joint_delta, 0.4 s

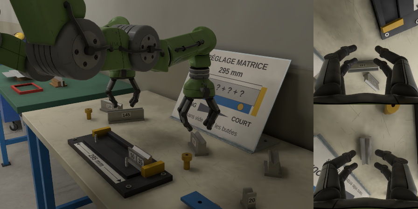R joints -20 18 54 21 142 114 8, 582 -15 88, 0 0 -100, -90 43 0, 44, tips 18 -30 146, 18 30 147, -18 30 147, -18 -30 147. L joints 10 -19 69 61 57 -143 21, 469 262 113, 0 -1 -100, -90 43 0, 42, tips 18 29 147, 18 -29 147, -18 -29 146, -18 29 147. Torso joints 799. Base. Camera -49 -719 441, 53 79 -29, 83 -56 -1

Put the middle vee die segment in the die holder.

R500498502501500501499501t500500500i500500500m500500500r500500500 L555580452469486510394499t500499500i500500500m500500500r500500500 B500500500
